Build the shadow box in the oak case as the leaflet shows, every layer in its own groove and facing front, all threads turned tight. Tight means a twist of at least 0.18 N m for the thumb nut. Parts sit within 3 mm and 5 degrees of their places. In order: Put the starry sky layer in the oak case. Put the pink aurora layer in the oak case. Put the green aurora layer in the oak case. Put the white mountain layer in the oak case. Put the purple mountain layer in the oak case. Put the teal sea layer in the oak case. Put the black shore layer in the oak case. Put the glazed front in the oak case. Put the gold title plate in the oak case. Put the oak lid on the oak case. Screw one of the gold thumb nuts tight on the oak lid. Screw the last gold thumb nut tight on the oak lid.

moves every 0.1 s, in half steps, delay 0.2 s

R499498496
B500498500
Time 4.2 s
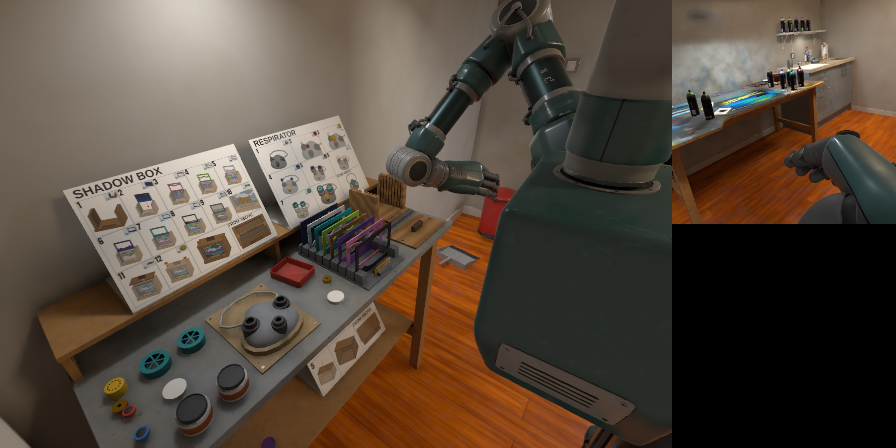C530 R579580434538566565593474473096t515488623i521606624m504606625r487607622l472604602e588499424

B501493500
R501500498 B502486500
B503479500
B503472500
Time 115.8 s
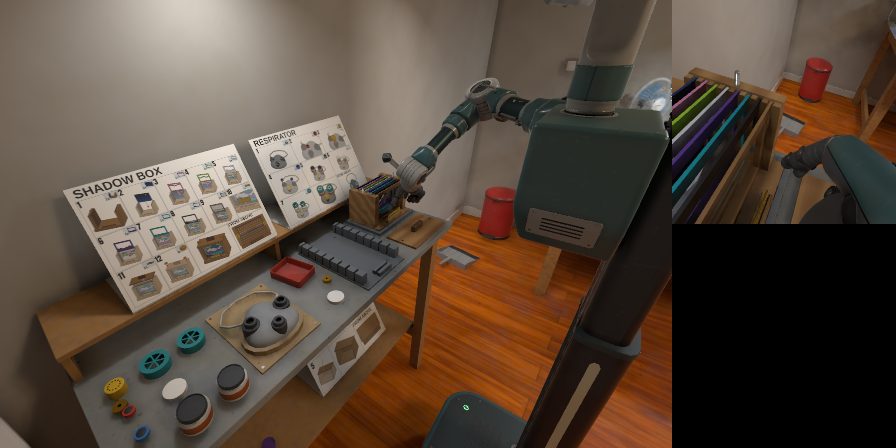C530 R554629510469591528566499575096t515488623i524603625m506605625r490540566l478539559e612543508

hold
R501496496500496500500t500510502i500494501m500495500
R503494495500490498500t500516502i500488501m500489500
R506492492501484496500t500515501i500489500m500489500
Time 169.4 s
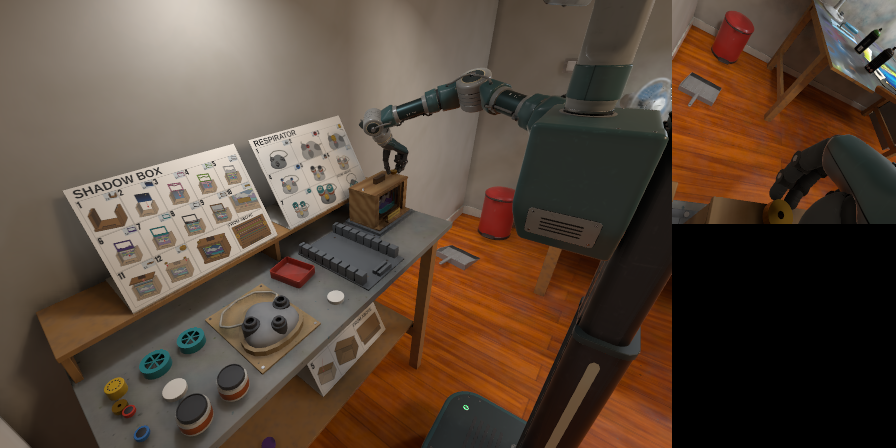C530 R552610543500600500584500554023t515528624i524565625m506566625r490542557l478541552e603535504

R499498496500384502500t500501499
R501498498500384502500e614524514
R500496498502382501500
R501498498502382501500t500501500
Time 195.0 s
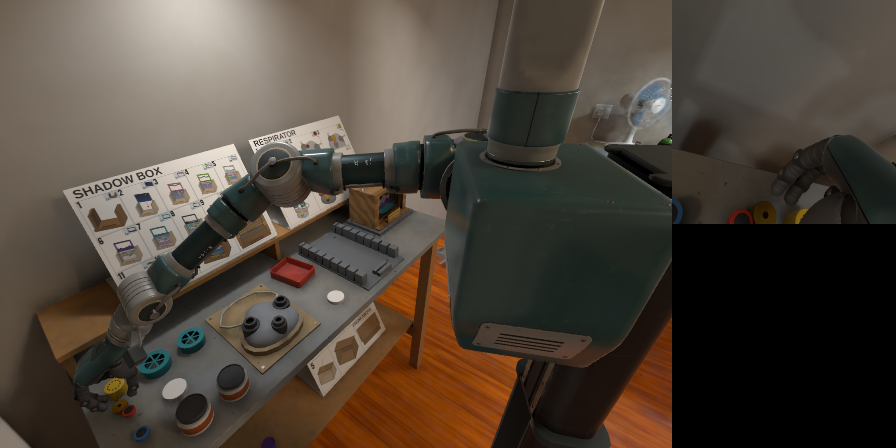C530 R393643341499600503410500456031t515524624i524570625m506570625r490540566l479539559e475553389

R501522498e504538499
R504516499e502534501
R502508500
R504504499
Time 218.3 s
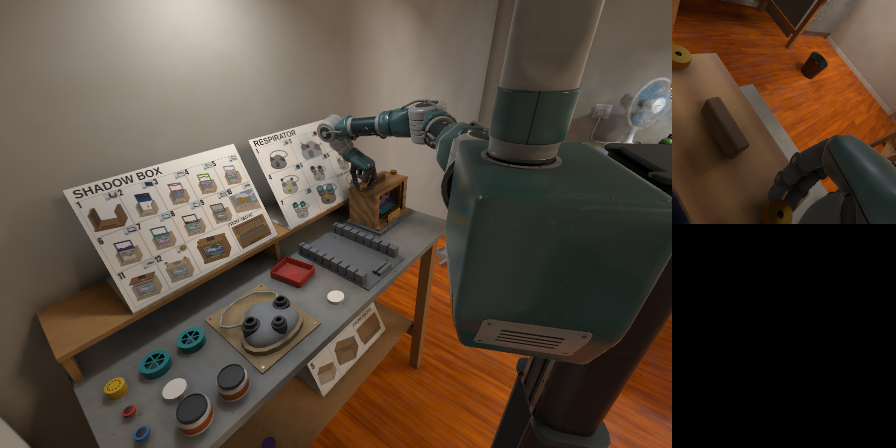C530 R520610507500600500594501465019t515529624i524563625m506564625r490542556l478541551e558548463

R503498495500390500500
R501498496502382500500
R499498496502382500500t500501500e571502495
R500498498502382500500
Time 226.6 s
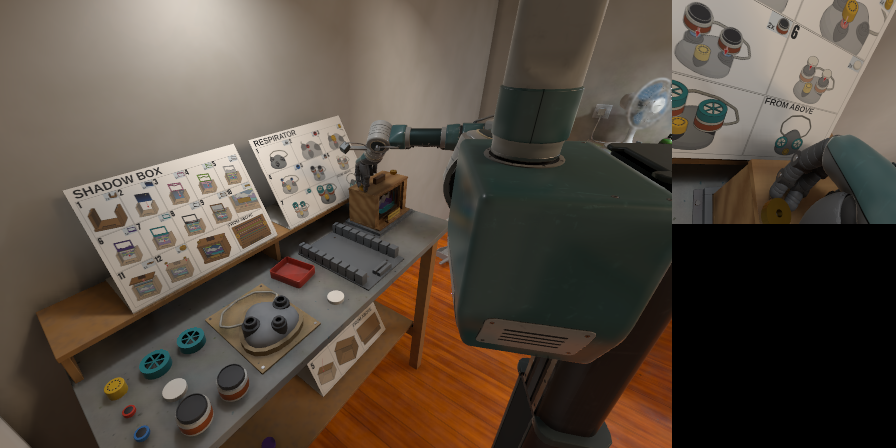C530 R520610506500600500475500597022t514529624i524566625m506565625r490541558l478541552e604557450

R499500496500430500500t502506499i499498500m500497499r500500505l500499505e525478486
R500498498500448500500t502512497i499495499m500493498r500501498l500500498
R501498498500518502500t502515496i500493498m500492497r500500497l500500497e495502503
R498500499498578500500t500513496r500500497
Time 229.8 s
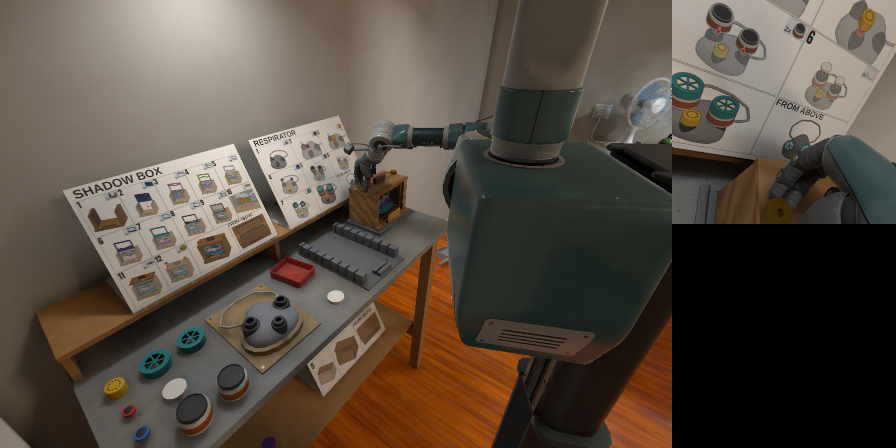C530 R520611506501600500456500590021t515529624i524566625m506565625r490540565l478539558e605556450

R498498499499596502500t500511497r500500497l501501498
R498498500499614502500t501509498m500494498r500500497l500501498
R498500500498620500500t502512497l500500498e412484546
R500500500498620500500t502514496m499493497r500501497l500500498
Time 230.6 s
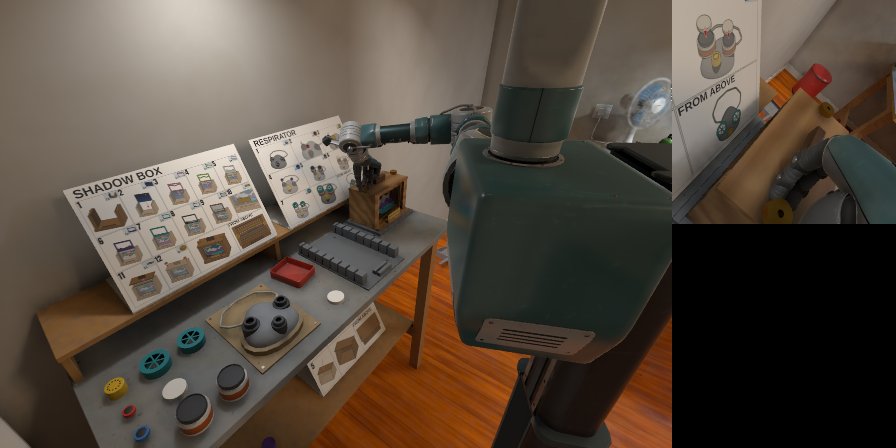C530 R520611506499600501563500578018t514531624i524564625m506564624r491541558l479541553e586551459

R504498499498622500500
R503498497498620500500r500501499l500501499
R503498497498620500500t501507498i499497499m500497499r500501500
R503498497498620500500t499500500i500500501m500501500r500500501l500500501
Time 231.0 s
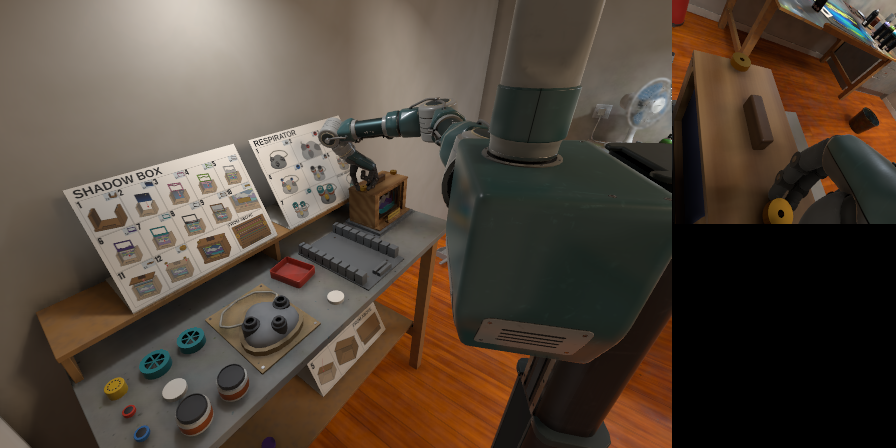C530 R520611507499600501600501505018t514530624i524563625m506564625r490542556l478541552e566547463

R503498497498564500500t500499500i500501500r500499500l500499501
R503498495500474500500t501499500i500501500m500501500
R502498493500408500500
R501498494502386500500
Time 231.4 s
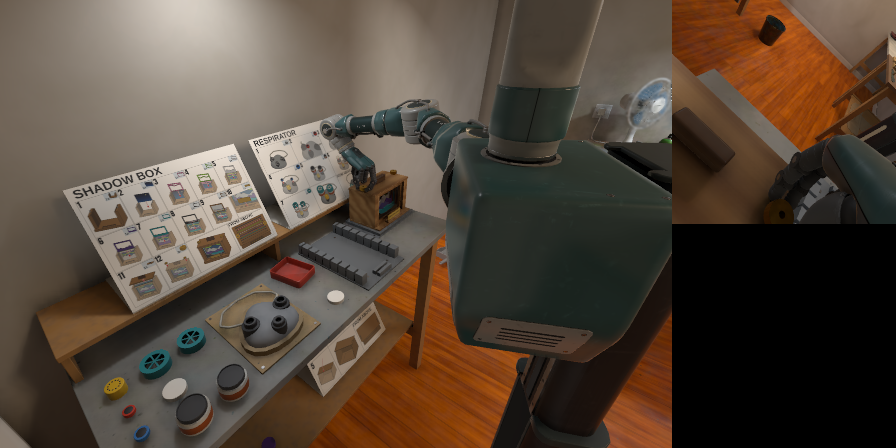C530 R520610507500600500587500450021t513528624i524564625m506565625r490541557l478541552e555547463

R501498496502384500500
R499498496502382500500
R501498498502382500500
R501498496502382500500t500502500
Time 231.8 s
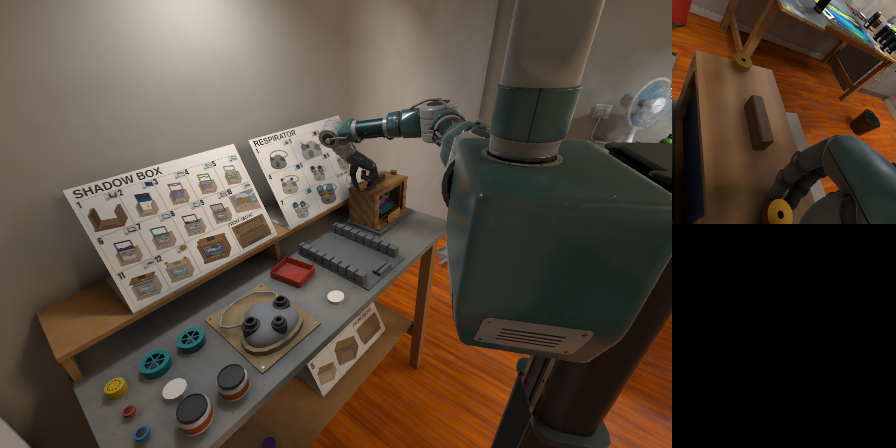C530 R520610507499600500596500527023t514527624i524565625m506565625r490541556l478541552e567547463

R501498496502382500500t500501500i500499500
R501498498502382500500
R501500498502382500500e600546455
R503500497502384500500
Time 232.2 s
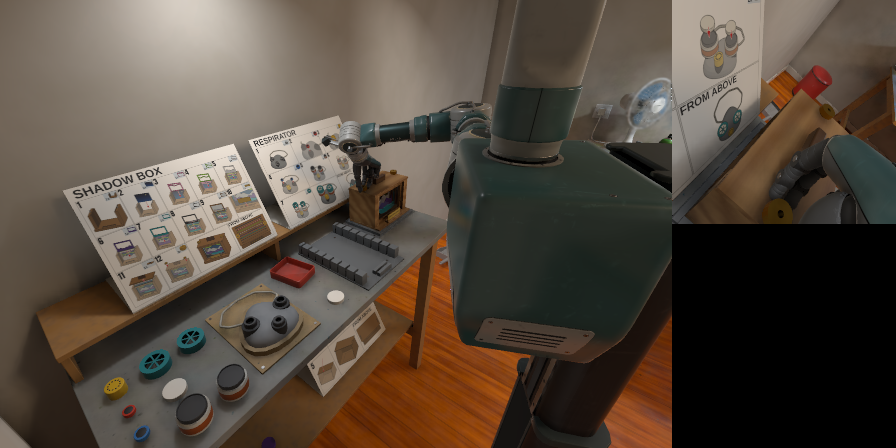C530 R519611506500600500545500589022t514528624i524565625m506566625r490541556l478541552e585549459

R499500496500408502500e567542461
R503500497502452501500
R500498498500488502500
Ri500499499
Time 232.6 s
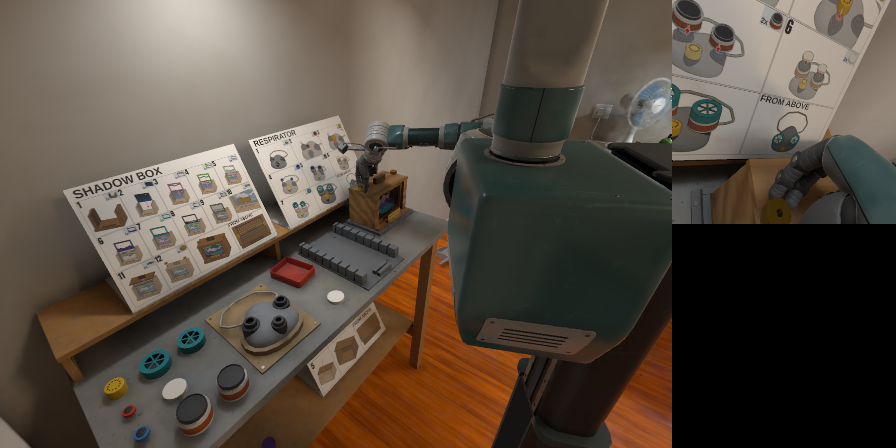C530 R520610506500600500477500597022t514528624i524565625m506566625r490541556l478541552e603556451

Rt501500500i499500500r500500502l501499502
R500500498500476500500t501501500r500499510l501498508
R500500498500436500500t501508498i499497499m500497499r500499508l501499506e525482486
R501500498500438500500t501514496i499494498m500494498r500500502l501500501
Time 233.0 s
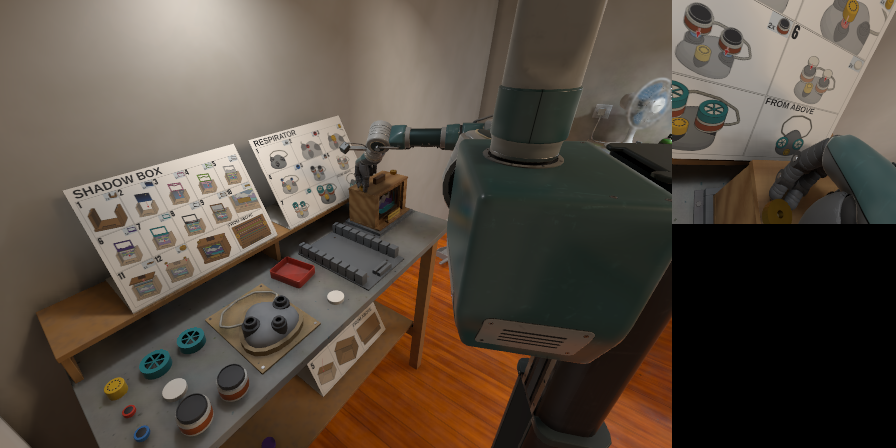C530 R519610506500600500474500597022t515528624i524565625m506566625r490541558l478540553e604557450

R502498500500502500500t501517495i499492498m500493497r500500497e500500500
R500498500498568500500t499515496e468506520
R500498500500606500500m500493498r500500497l500500498
R500498500500616500500l500500498e422486544
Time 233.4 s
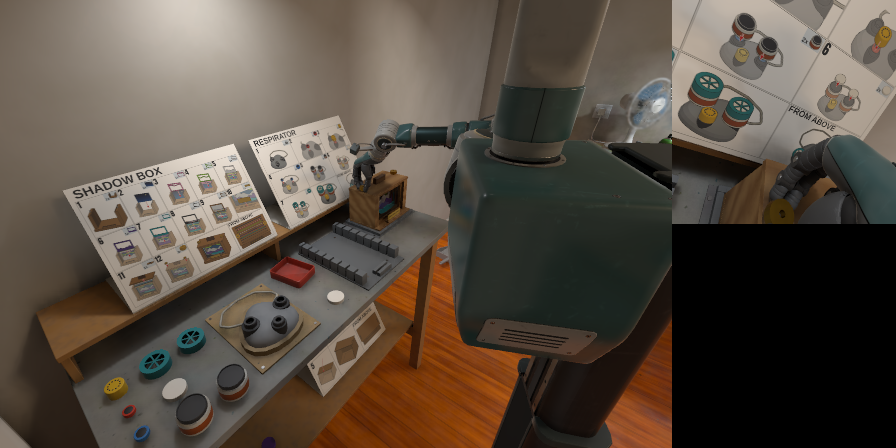C530 R519611505500600500457500590018t516531624i523563625m506565624r490540562l479540556e607555449

R502498500500618500500i499494498r500501497l500501498
R502498500500618500500r500501497l500501498
R503498497500620500500
R503498497498620500500t501514496i500496499r500501498l500501498
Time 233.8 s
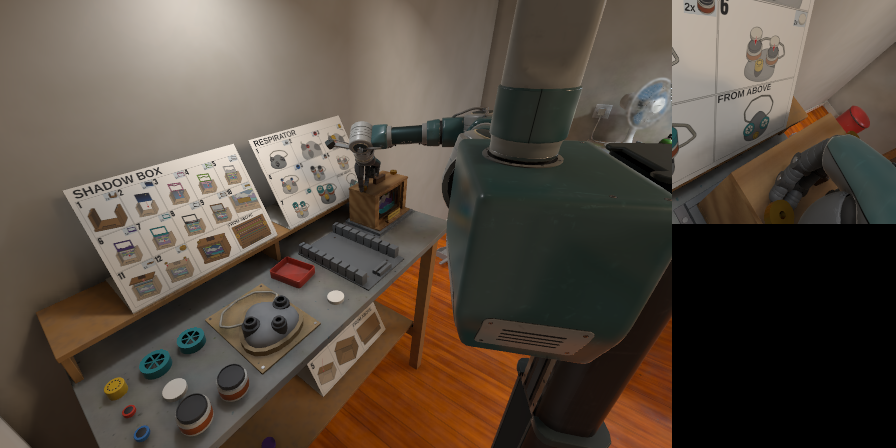C530 R519611506499600500535500594018t515531624i523563625m506565625r490541559l479540554e593553456

R503498497498618499500t501513496
R503498497498618499500r499501499
R503498495498618500500m500494498r499501499e411486505
R505498495498618500500t500509497i499497499m500496498
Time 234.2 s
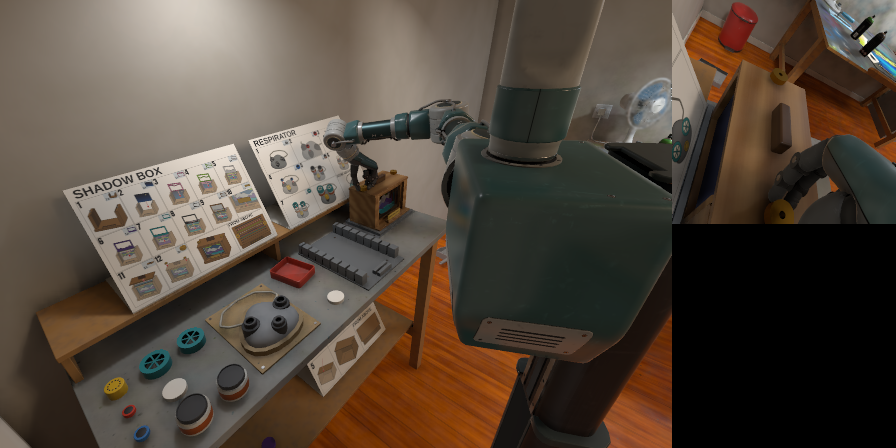C530 R520611507500600500593500536018t515530624i524563625m506565625r490542556l478541551e573548462

R505496495500618500500t500503499i500499499m500498499r501500500
R503498495500602500500t500499500i500501500m500501500
R501496496500524502500i500502500m500502500
R501498496500440502500t500499500
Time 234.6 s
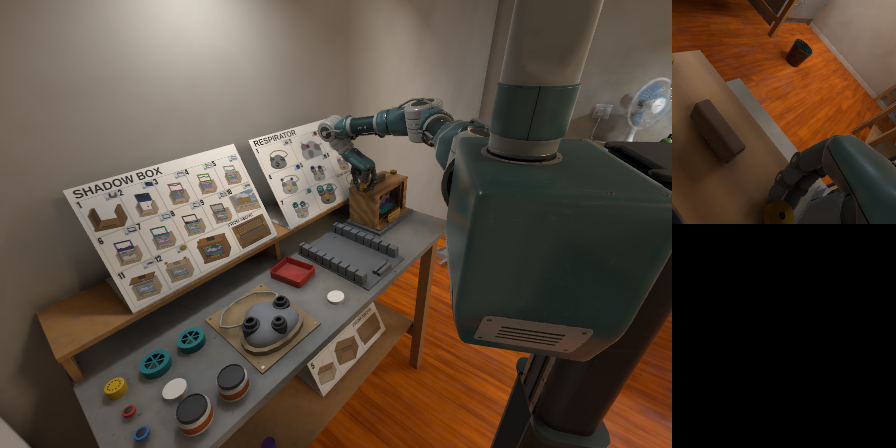C530 R520610507500600500590500456020t515529624i524563624m507565625r490542556l478541551e557546463

R501498496502392500500
R501498496502382500500
R500498498502380500500t500501500m500499500
R500498498502382500500
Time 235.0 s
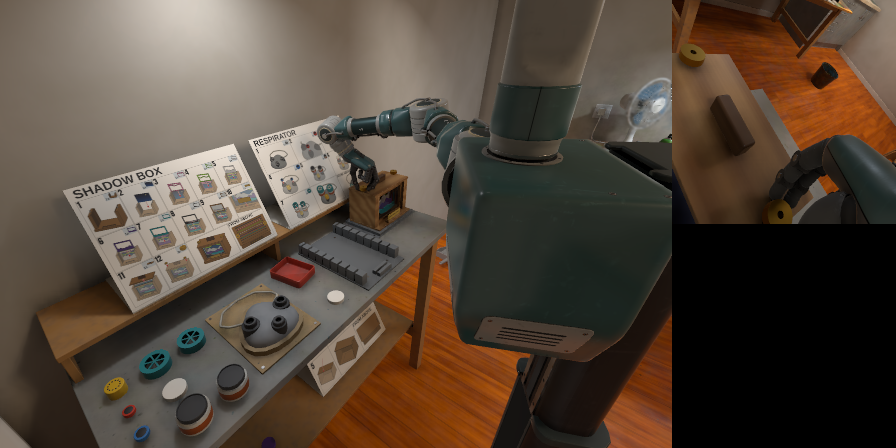C530 R520610507500600500600500494023t516528624i524565624m507567625r491542556l478542551e561547463

R501500496502382500500e588520483
R501500496502382500500
R501498496502382500500e601534467
R501496498502384500500
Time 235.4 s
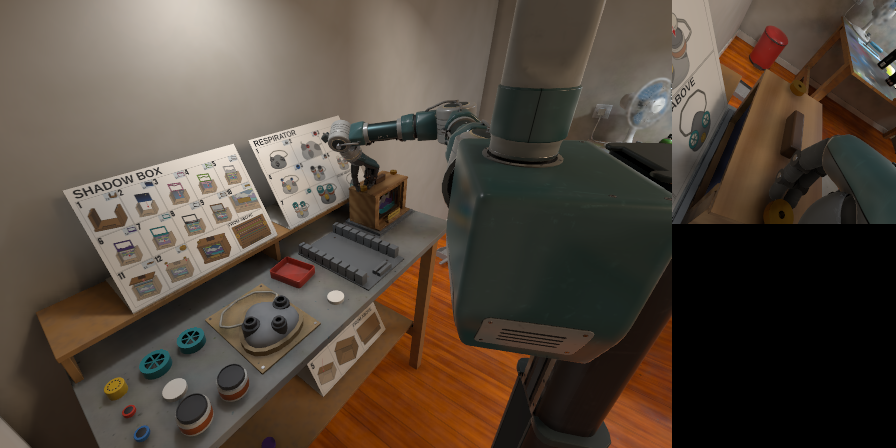C530 R520611506500600500571500570022t516528624i524565624m507566625r491542556l478542551e577549462

R501500496500384500500e600538453
R503500497500384500500t499500500i500500501m500501501r499498510l501498508
R501500498500388502500t500503499i500502500m499500500
R503500497502396501500t500510498i499498500m499496499r499500505l500499505e551480471
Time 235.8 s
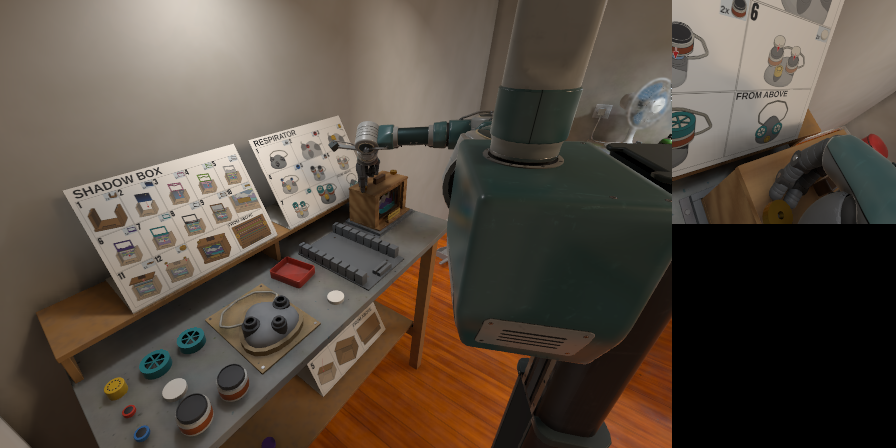C530 R519610506501600500497500600023t516528624i524565624m507566625r491542557l478541552e597555454

R502498500501454504500t501516496i499494499m500493498r500501498l500500498e520486489
R500498500500532502500t501516495i499493498m500492497r500500497e491502506
R498498500499590502500i499493498m500492497r500500497
R498498500499612502500t500515495i499493498m500492497r500500497l501501498e435494538
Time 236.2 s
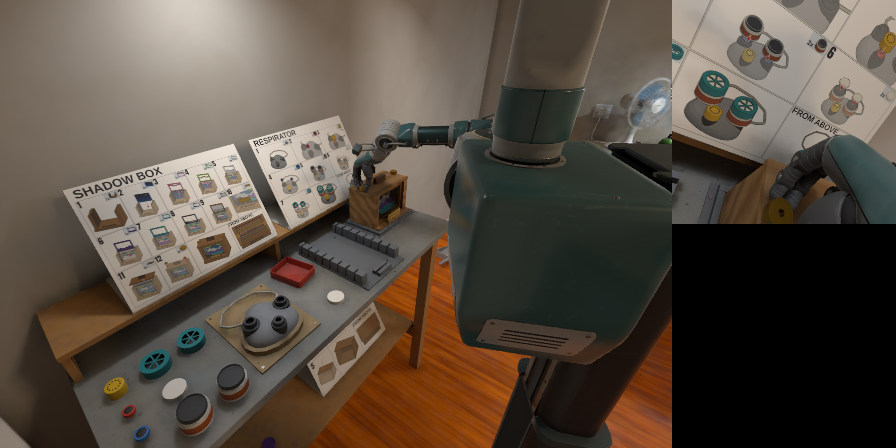C530 R520611505500600500450500586019t517531624i524565625m506565625r490541563l479540557e608554448

R499498502498618500500l501501498
R500498502498620500500r500501497l500501498
R500498500500620498500
R502498500500620498500t503516495r500501497l500500498
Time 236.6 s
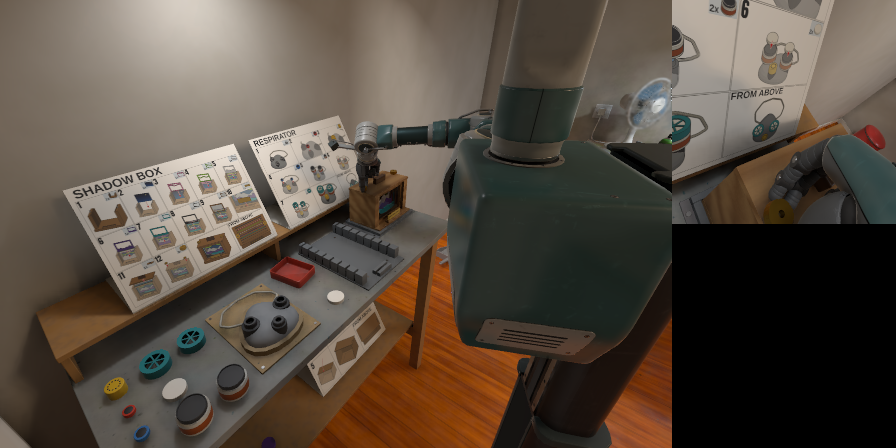C530 R519611506499600500523501597018t515531624i524563625m506565625r490541560l479540554e596554455

R502498500498620499500
R503498497498622500500
R503498497498622500500i499495498r500501499l500501499
R503498497498620500500
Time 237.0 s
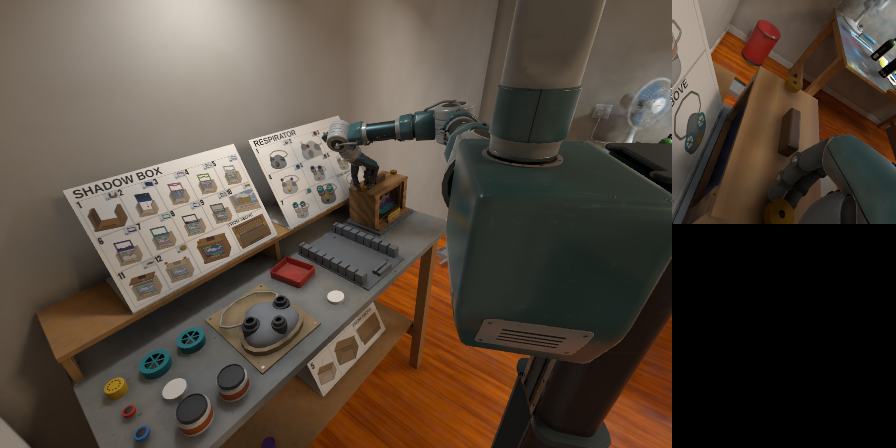C530 R519611507499600500587500549018t515531624i524563625m507565625r490542557l479541552e576549462

R503498497496620501500t501509498i499497500m500496499
R505496497498620500500t500501500i500499500m500499500r500499500l500499501
R503496495498576500500t500499500i500501500m500501500
R501498496500488500500t500499500m500501500
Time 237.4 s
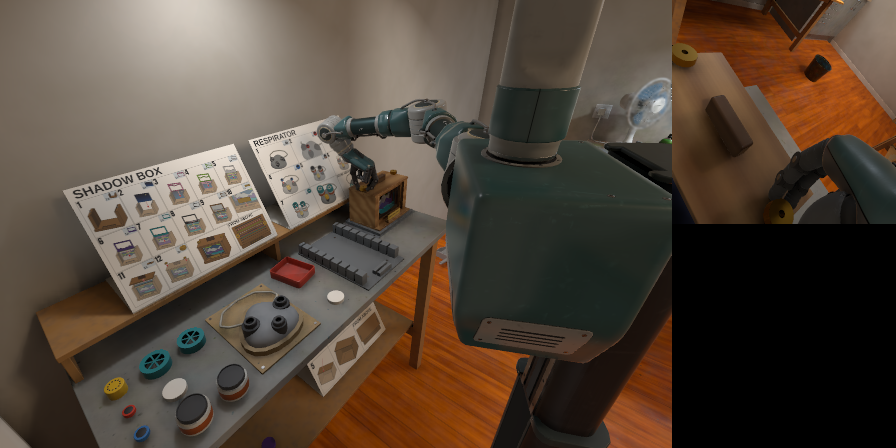C530 R520610507499600500594501467019t515531624i524563625m507565625r490542556l478542551e560547463

R501498494500416500500i500501500
R501498494502386500500
R501498496502382500500
R501500498502382500500
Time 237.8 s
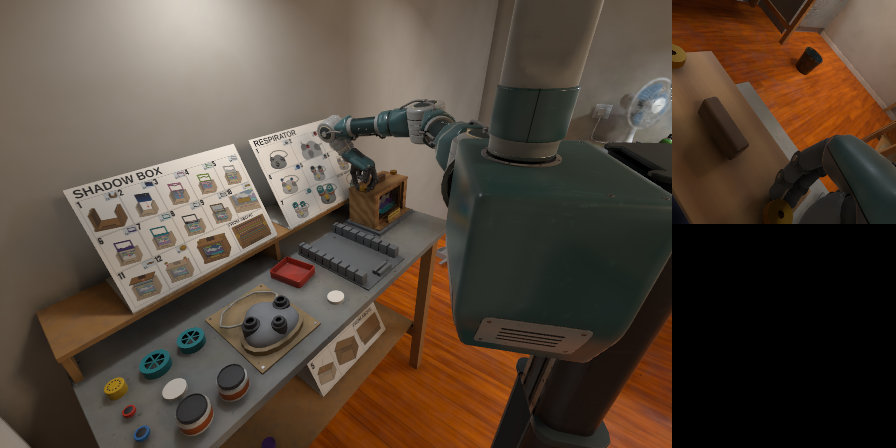C530 R520610507500600500598500481023t515528624i524565625m507567625r490541557l478540552e559548463

R501498498502382500500
R501498496502382500500t500501499
R501498496502382500500
R501500496502382500500t500502499
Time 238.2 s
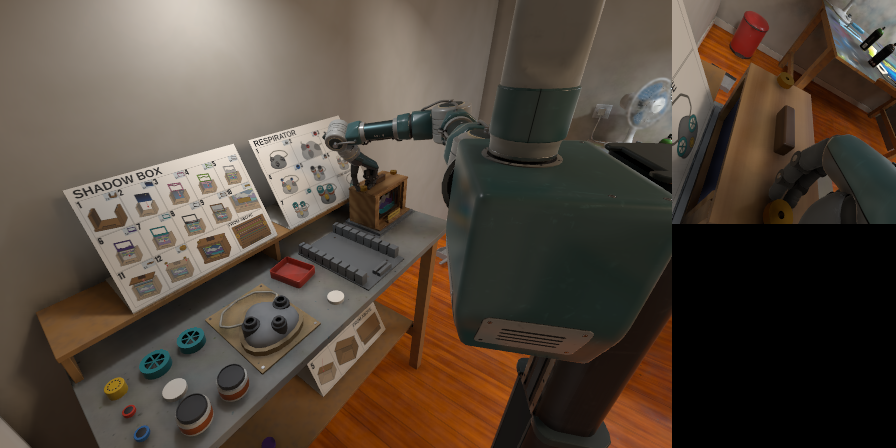C530 R520610507500600500580500560022t515528624i524565625m507567625r490541557l478540552e574548462

R501498498502382500500e601538457
R503498497500382500500e595558452
R501500498500386502500
R501500498500392502500
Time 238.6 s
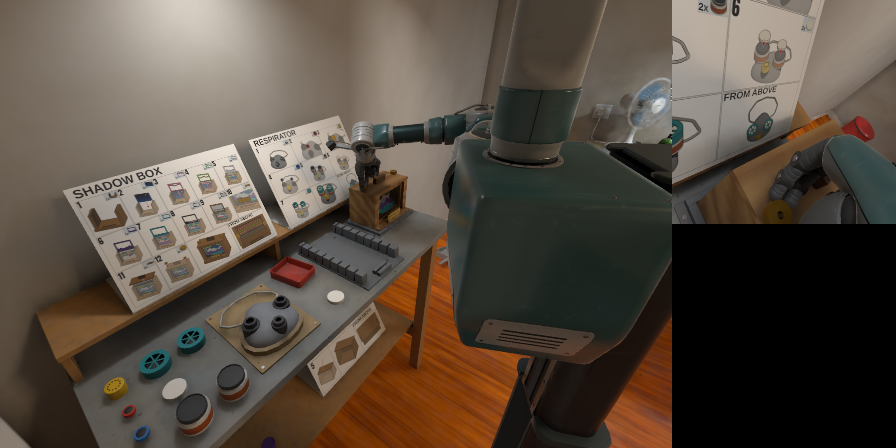C530 R519610506501600500509500600022t515529624i524565625m507567625r490541557l478540552e594551456

R501498498502404501500e543472475
R500498500502442501500
R500498502500478502500m500499499
hold
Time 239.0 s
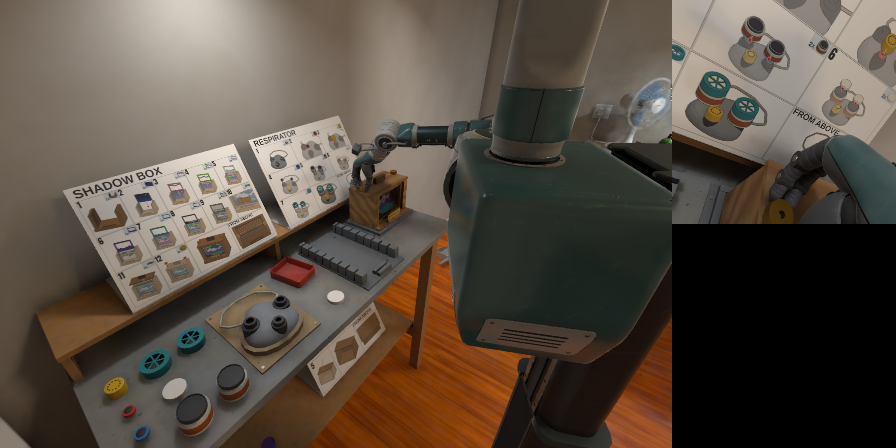C530 R519611505501600501441500581022t515529623i524565625m507567625r490541557l478540552e607554448

Rt500502500
Rt500498501i500498501m500498501r500499510l501499508
Rt500502500i499500500m500500501r500499509l501499507
R501500498t501509498i499497499m500497499r500500505l501500503
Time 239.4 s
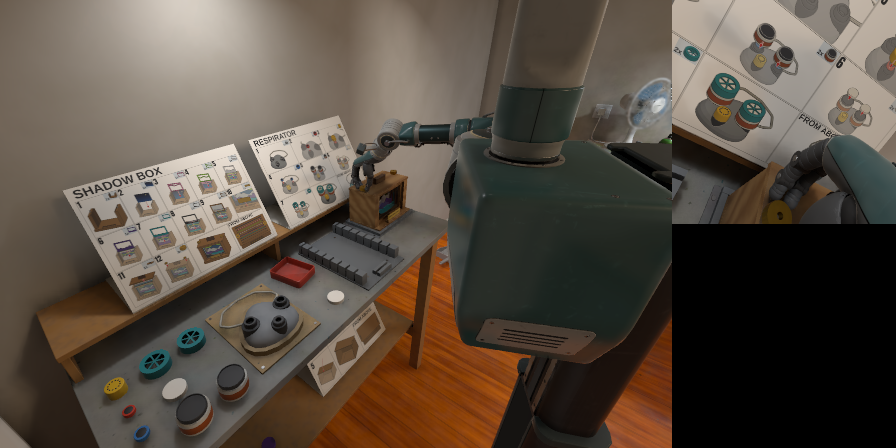C530 R519611506500600500438500578022t515528624i524565625m507566624r490541557l478540552e608553448

Rt502516496i499494498m499494498r500500497l500500497
R501500498500510500500t501516495m499494497r500500497l501500497
R500500498500542500500t501516496i499492498m500493498r500500497l501500498e484506510
R498498499498576500500r500500497l501501498
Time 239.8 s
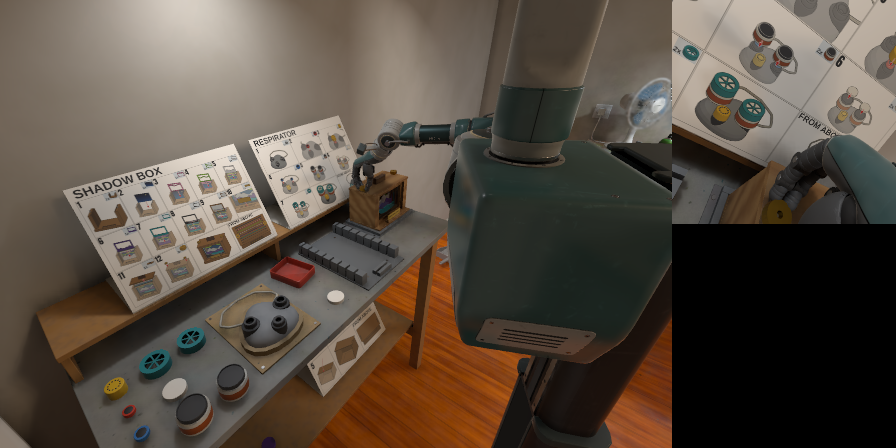C530 R520611506500600500438500579019t515530624i524564625m506564625r490540563l479540556e609553448

R498498500498600500500l500500498
R498500500500612500500t502513496i499493498l500500498e426490543
R498500500500618500500t501506498i499497499m500498499l501500500
R500498500500616500500t501500500i500501500m500501500r500500501l500500501
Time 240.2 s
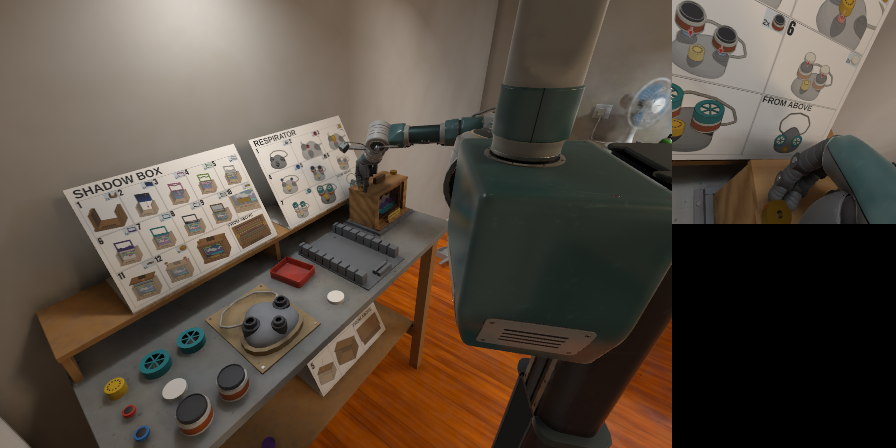C530 R520611506499600499488501599018t514530624i524563625m507563625r491540559l479540554e603552451

R501498498500554498500t502500500i500502500m500501500
R501498496500464498500t503500500i500503500m500502500r500500501l500500501e526508488
R503498497500402498500
R505498495502384500500
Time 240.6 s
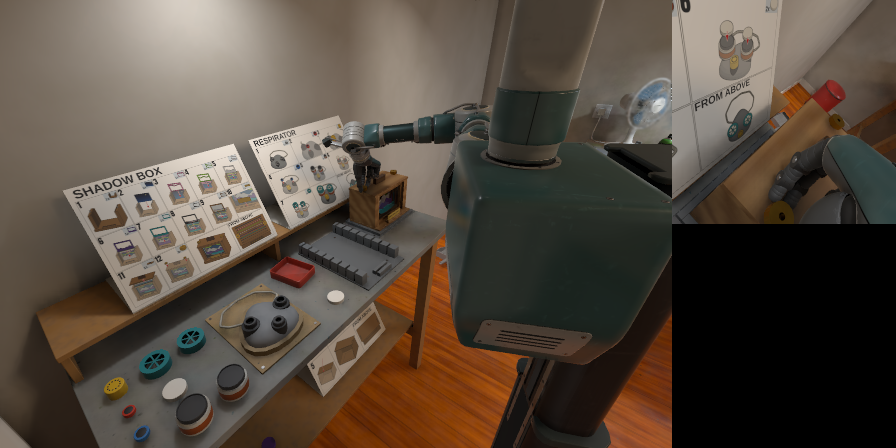C530 R519611506500600500541500591022t513528624i524564625m507566625r491540560l479540554e588550458

R503500495502386500500e573508460
R501500496502390500500e556484468
R500496498502412501500e533468482
R500494500503452503500r500500502l500500501
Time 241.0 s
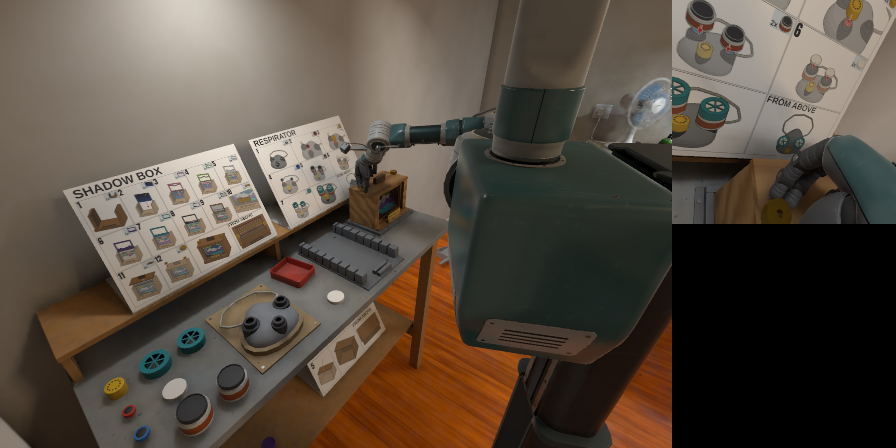C530 R520611506501600499465501594023t515528624i524566625m507566625r491540561l479540555e604552451

R498496499
hold
R500498498500500500500
R500498498
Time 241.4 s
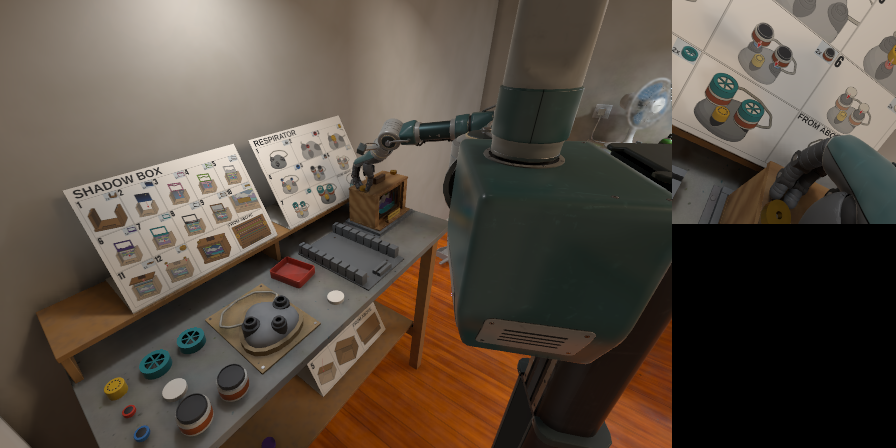C530 R520611506500600500438500579024t514527624i524566625m507566625r491540562l479540556e608548448

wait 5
R498500499t501501500i500501500r499500504l500499504
Rt501507499i499499500m499498500r499500503l500499503
R500500498t502516496i499494499m499493498r500501500l500500501
Rt503526491i499489497m499489496r500500497l501500497
Rt503530488i499488496m500488494r500500497l501501497
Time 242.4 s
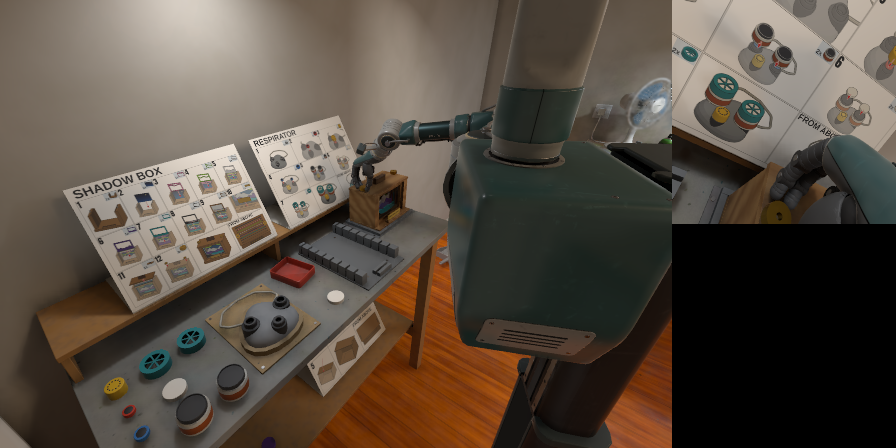C530 R519611506500600500438500579022t515528624i523565625m506565625r490540565l479539559e608548448

R498500499500504500500t503530488i498487495m500487494r500500497
R498498500500520500500i498487496r500500497l500501498
R498498499500540500500l500500498
R498498499500550500500m499488495r500501497l500500498
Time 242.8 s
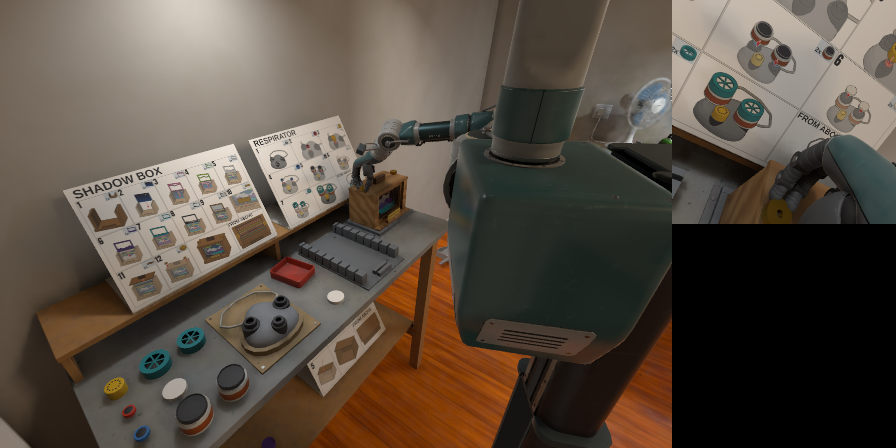C530 R520611506500600500440500580017t516531624i524563624m506563624r490540561l479540555e608548448

R500498498500552500500l500501498
R500498500500554500500
R500498500500554500500t508529488m500487495r500501498l500501498
R500498500500554500500e464506521
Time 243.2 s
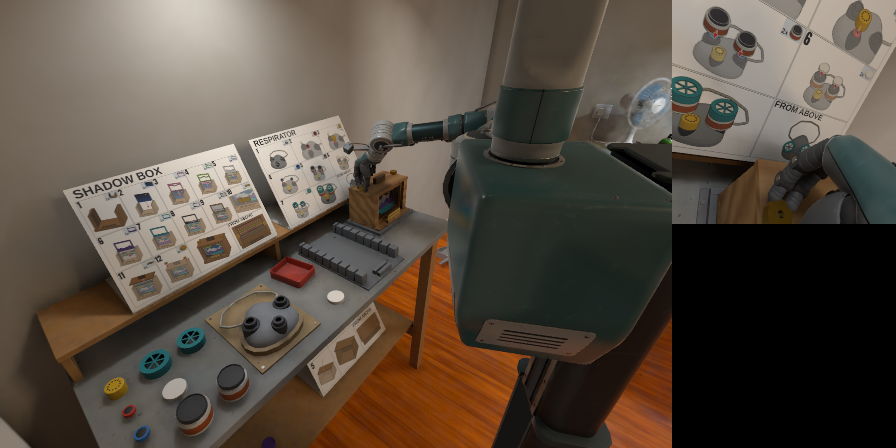C530 R519611506500600500470500595016t511531624i524562624m505563624r490541558l478541553e605548451

R500498500500554500500
R502498500500554500500t511529488r499501499
R502498500500552500500
R502498500500534500500
